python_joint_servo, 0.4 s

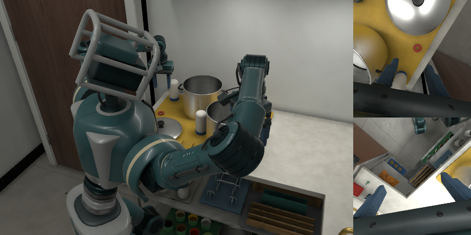R joints -9 132 39 114 -43 92 -137, 327 -257 353, 0 0 -100, 0 100 0, 110. L joints 129 75 -124 107 -82 90 -105, 412 401 180, 3 3 -100, -72 70 -1, 53. Torso joints 330. Base. Camera -238 -811 951, 42 71 -57, 84 -53 -4
right.servo_j([-0.161, 2.296, 0.675, 1.993, -0.743, 1.608, -2.387])
right.gripper.move(0.110)
left.servo_j([2.247, 1.303, -2.156, 1.860, -1.430, 1.576, -1.833])
left.gripper.move(0.053)
torso.move(0.330)
base.move(0.000, 0.000, 0.000)

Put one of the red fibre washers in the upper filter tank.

right.servo_j([-0.162, 2.297, 0.674, 1.994, -0.744, 1.606, -2.387])
left.servo_j([1.999, 1.385, -2.138, 1.866, -1.594, 1.401, -1.712])
left.gripper.move(0.049)
